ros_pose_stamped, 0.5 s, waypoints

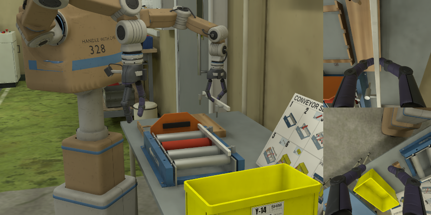R 386 -293 295, 0 0 -100, -8 100 0, 50, tips 0 -34 146, 0 33 146. L 315 549 150, -4 -3 -100, 77 64 -5, 5, tips 0 11 144, 0 -11 145. Base. Camera 1010 -1304 613, -45 86 -24, 89 46 -3
right_pose: {position: {x: 0.3864, y: -0.2927, z: 0.2954}, orientation: {x: 0.042, y: -0.999, z: 0.000, w: 0.001}}
right_gripper: {position: 0.0499}
right_thumb: {thumb_x: 0.0000, thumb_y: -0.0338, thumb_z: 0.1458}
right_index: {index_x: 0.0000, index_y: 0.0327, index_z: 0.1464}
left_pose: {position: {x: 0.3146, y: 0.5494, z: 0.1504}, orientation: {x: -0.425, y: -0.905, z: 0.024, w: 0.012}}
left_gripper: {position: 0.0048}
left_thumb: {thumb_x: 0.0000, thumb_y: 0.0105, thumb_z: 0.1444}
left_index: {index_x: 0.0000, index_y: -0.0109, index_z: 0.1455}
base: {forward: 0.0000, left: 0.0000, turn_left: 0.000}

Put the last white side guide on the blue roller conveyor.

right_pose: {position: {x: 0.3865, y: -0.2930, z: 0.2954}, orientation: {x: 0.038, y: -0.999, z: -0.002, w: -0.001}}
right_gripper: {position: 0.0505}
right_thumb: {thumb_x: 0.0000, thumb_y: -0.0340, thumb_z: 0.1458}
right_index: {index_x: 0.0000, index_y: 0.0331, index_z: 0.1464}
left_pose: {position: {x: 0.3096, y: 0.4171, z: 0.2204}, orientation: {x: -0.425, y: -0.905, z: 0.026, w: 0.012}}
left_gripper: {position: 0.0000}
left_thumb: {thumb_x: 0.0000, thumb_y: -0.0184, thumb_z: 0.1254}
left_index: {index_x: 0.0000, index_y: 0.0322, index_z: 0.1136}
base: {forward: -0.0003, left: 0.0006, turn_left: 0.000}
